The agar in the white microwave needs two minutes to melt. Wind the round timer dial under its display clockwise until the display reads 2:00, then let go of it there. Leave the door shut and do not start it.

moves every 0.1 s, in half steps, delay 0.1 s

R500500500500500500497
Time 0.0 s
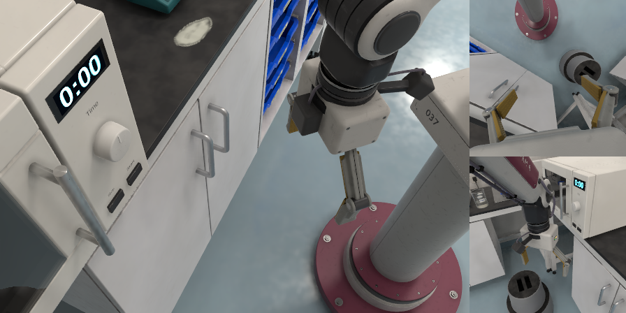C557 R530631330500600500534500406144

R496498497496502502500
R491496495492508506490
R482492491484514514500
R474490486479520521489
R466486483474524525500
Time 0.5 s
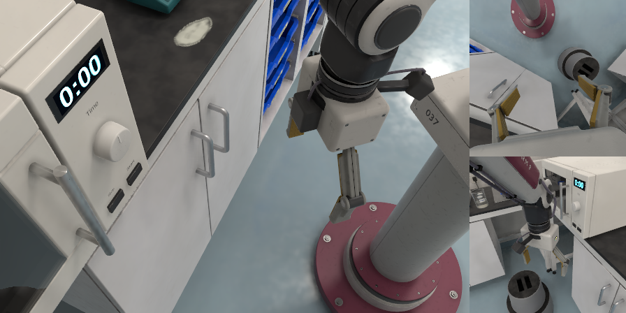C557 R529631329497600496531497405134

R462484480473526528492
R460484481473528528500
R462482480474528530493
R462482480474528530500
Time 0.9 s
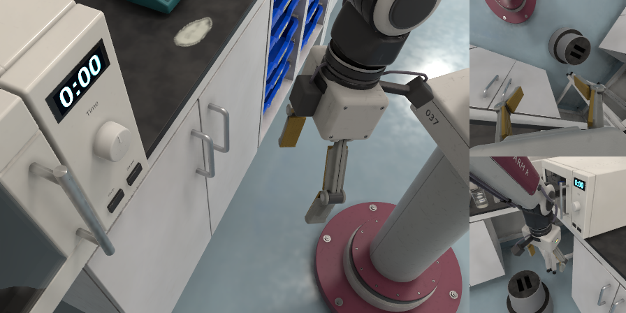C557 R523628326480596483517487402120

R461480478477528531492
R459480479477530531500
R459478479477530531493
R462476480479530530500
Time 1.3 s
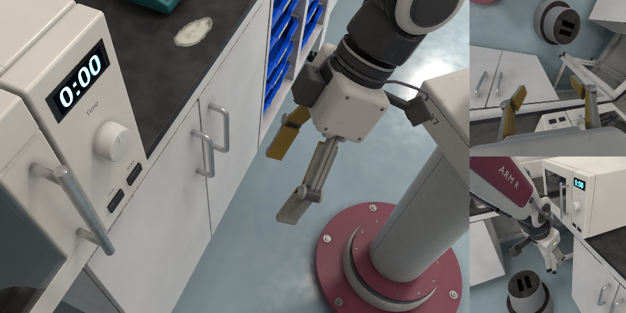C557 R516625322460588475504475403105

R462476480479530530492
R462476480481532529500
R461474483481532529492
R464474484481534531500
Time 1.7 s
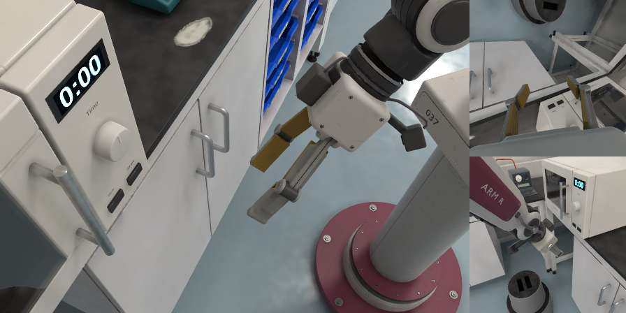C557 R509621319438574474491461409087

R463472487481534531492
R465472488483534530500
R464472490482534528500
R466472489485534529500
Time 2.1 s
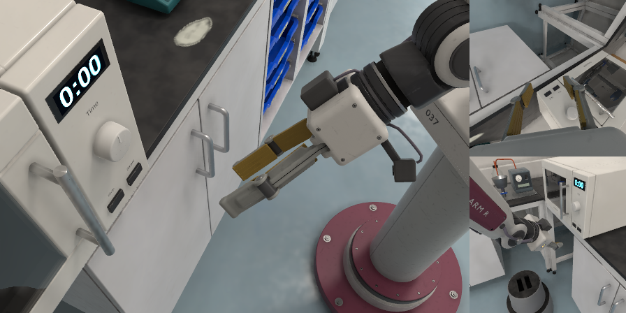C557 R503617317424562480482450415075

R466472489485536529500
R469472490485536529500
R470472492487536528500
R472470493488536530500
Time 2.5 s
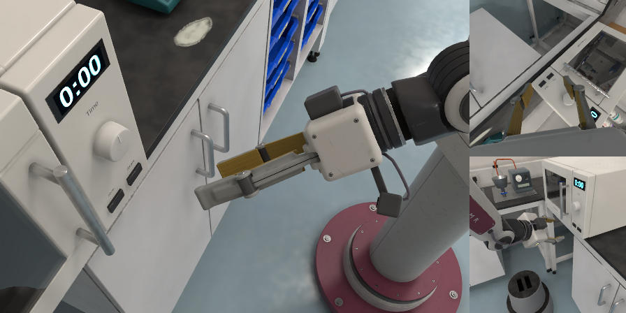C557 R497612315412547492474439425075

R474470492488536532500
R478470491488534532500
R480472490488534532500
R482472491490534531500
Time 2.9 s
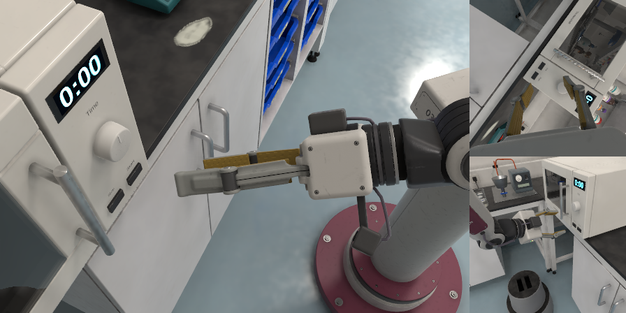C557 R493607314405530509471429436075

R482472491490536531500
R485472492491534533500
R485474492489534534500
R488476493490530531500
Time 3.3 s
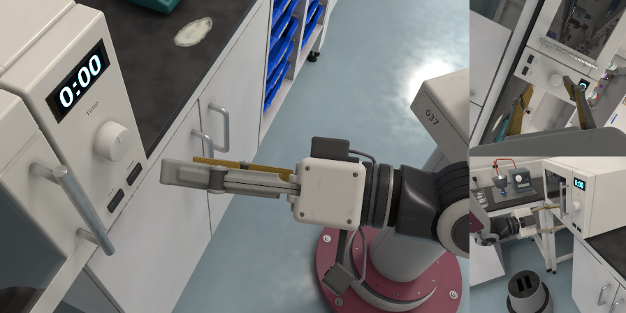C557 R490602312405514527473420446075

R489482494492524526500
R494488496495516518500
R496494497
hold
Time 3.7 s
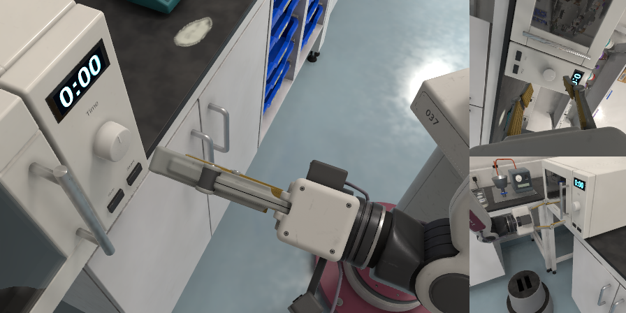C557 R488598311409501541478414454075

hold
hold
R486500507500500500496
R470500512500500500492
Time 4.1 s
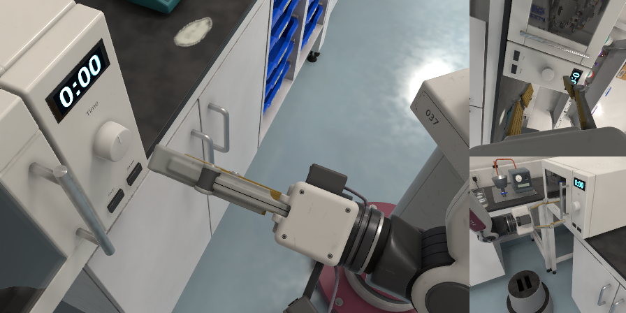C557 R487598311409500542479413455075

R453500518
R446500517500500500489
R442500518
R447502518500498500496
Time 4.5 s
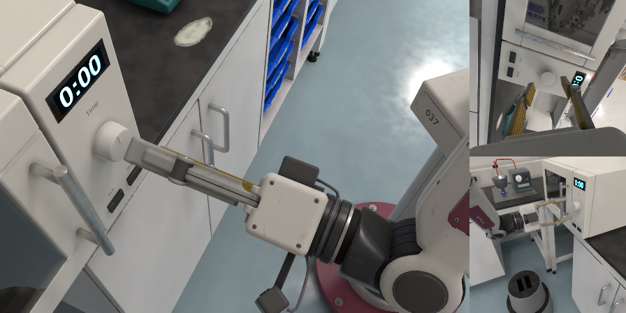C557 R480598314410500543479413455064

R457502516
R468502513500498500496
R479500508
R486500507
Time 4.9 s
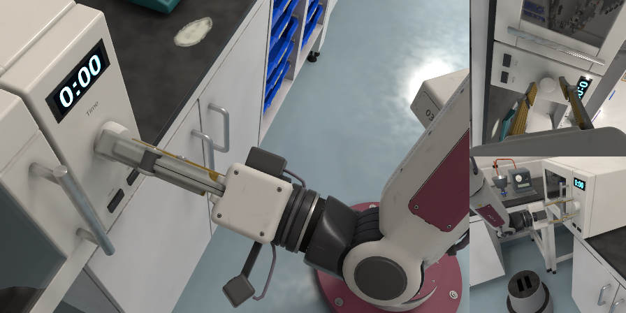C557 R473598317409500542479413455056

hold
hold
hold
R500500500500500500477
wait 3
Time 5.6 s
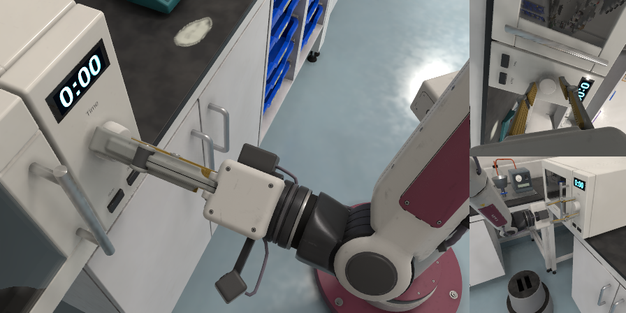C557 R471598317409500542479413455056

hold
hold
hold
hold
hold
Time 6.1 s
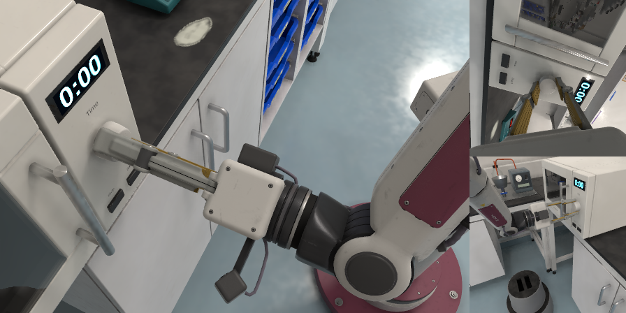C557 R471598317409500542479413455040

hold
R499498498487500506500
R499498498473500513500
R499498498451500523500
R499498498435500531500
R499498498423500534500
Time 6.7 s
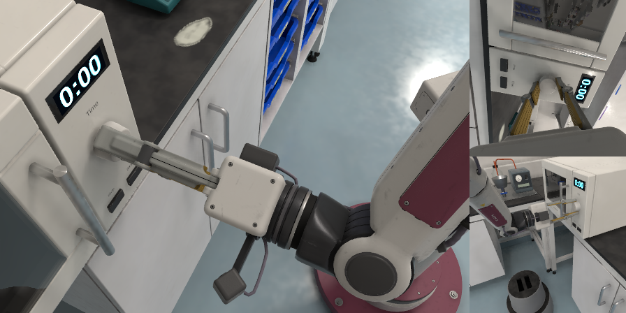C557 R471598317409500542487405471040

R499498498420500536500
R499498498418500536500
R499500498418500536500
R499500498419500538500
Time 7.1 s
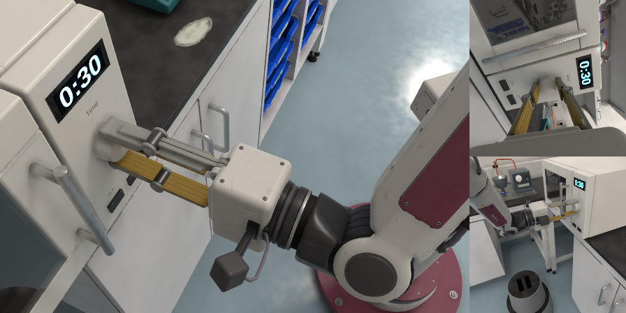C557 R471598317409500542505401511040

R499500498420498537500
R499500498420498537500
R499500498420500537500
R499500498418500536500
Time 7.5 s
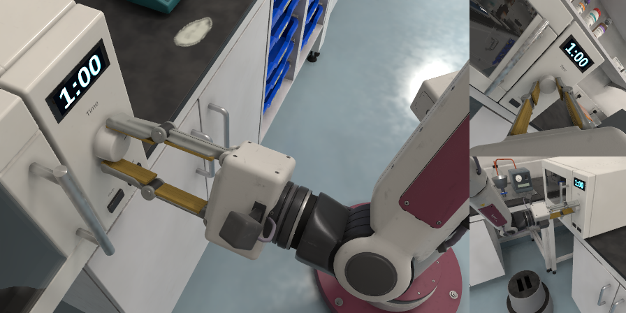C557 R471598317409500542526420555040

R499500498418500536500
R499500498419500538500
R499500498422500537500
R499500498433500531500
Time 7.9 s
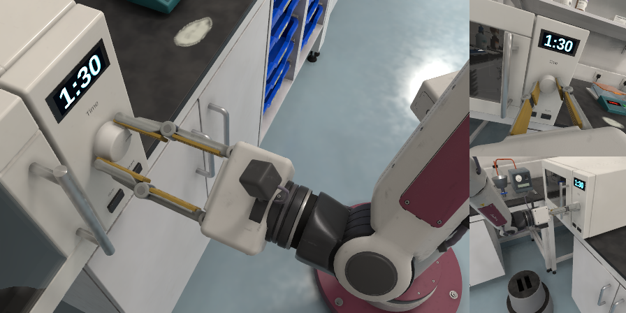C557 R471598317409500542539462584040

R499500498448500525500
R499500498469500514500
hold
hold
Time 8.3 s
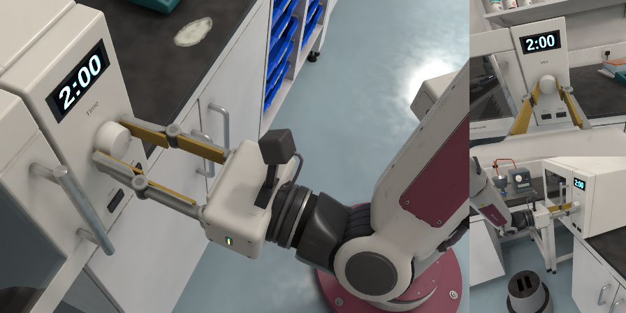C557 R471598317409500542542499591040

R499500498498498501500
hold
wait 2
R499500498500500500525
hold
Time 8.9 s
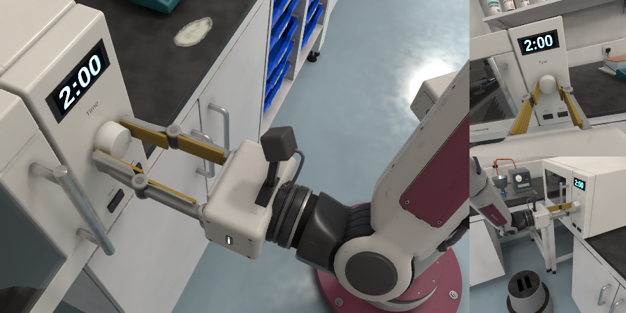C557 R471598317409500542542500591040

hold
hold
hold
hold
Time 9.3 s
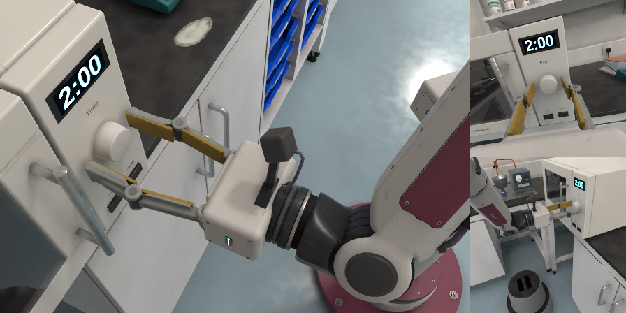C557 R471598317409500542542500591065

R504502498
R518500491
R538500482
R565500469
R586500462
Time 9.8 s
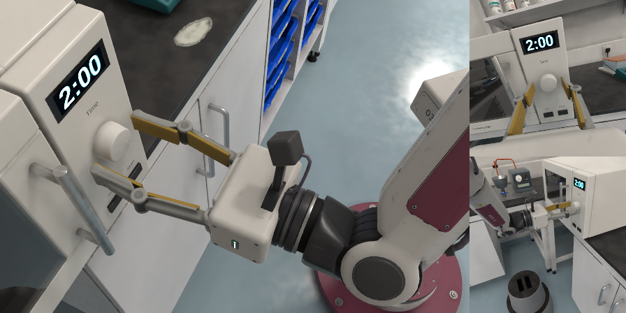C557 R475598315409500542542500591065

R601500452
R602500454500500500500
R590500460
R568500470
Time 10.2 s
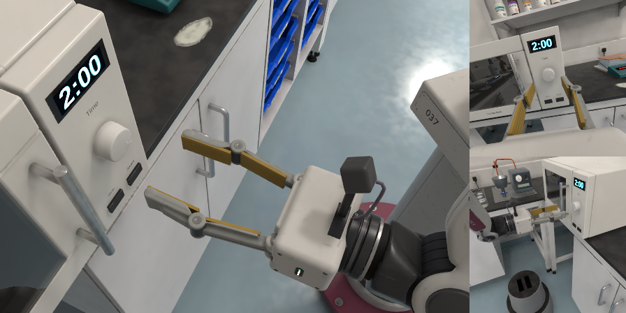C557 R490598309409500542542500591065

R540500481
hold
hold
hold
